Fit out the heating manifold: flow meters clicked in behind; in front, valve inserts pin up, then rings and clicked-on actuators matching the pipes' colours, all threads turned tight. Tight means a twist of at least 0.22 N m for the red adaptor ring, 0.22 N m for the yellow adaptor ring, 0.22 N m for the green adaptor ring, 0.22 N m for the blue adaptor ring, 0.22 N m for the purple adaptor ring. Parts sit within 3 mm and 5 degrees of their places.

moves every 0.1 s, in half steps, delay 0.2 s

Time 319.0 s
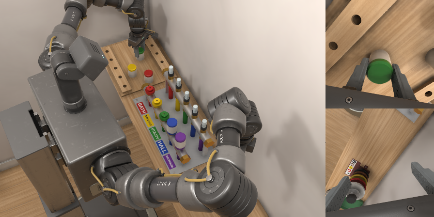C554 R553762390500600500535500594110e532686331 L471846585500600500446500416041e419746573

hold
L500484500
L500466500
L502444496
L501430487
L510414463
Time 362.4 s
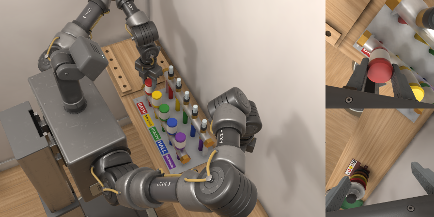C554 R553762390500600500535500594110e532686331 L485819511500600500578500437041e454724557

L499526497
L498528499
hold
hold
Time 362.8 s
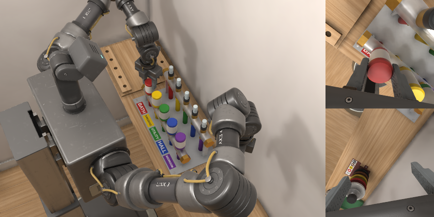C554 R553762390500600500535500594110e532686331 L485819511500600500578500437041e454724557

L498518499
L498508499
L499502497
L499498497
L499496497
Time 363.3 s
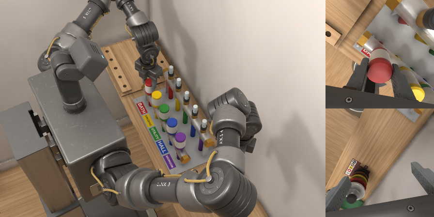C554 R553762390500600500535500594110e532686331 L485819511500600500578500437041e454724557

hold
hold
L498498499500500500500
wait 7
L498500499500500500513
hold
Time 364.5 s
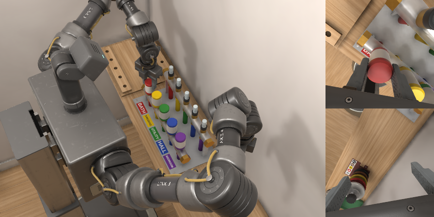C554 R553762390500600500535500594110e532686331 L485819511500600500578500437041e454724557

hold
hold
hold
hold
